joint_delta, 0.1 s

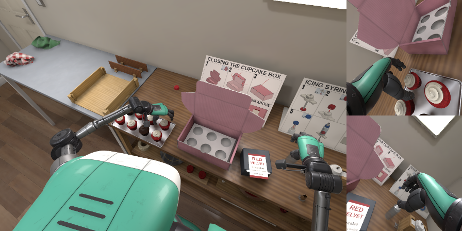R joints 12 52 13 118 54 -62 8, 531 -355 240, 43 7 -90, 89 14 44, 34, tips 15 23 125, 21 71 125, 4 71 125, -12 72 122, -28 74 110. L joints 41 61 -42 107 68 -55 -11, 519 235 80, 11 5 -99, -73 68 -5, 76, tips 15 -1 125, 24 -92 125, 7 -92 125, -10 -40 66, -22 -39 60. Torso joints 300. Base. Camera 32 -150 913, 51 33 -79, 47 -88 -7

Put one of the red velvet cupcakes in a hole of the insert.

R500500500500500500500501t500500500i500500500m500500500r500500500l500500500 L477492490484485531490499t500500500i500501500m500501501r500500500l500500500 B500500500
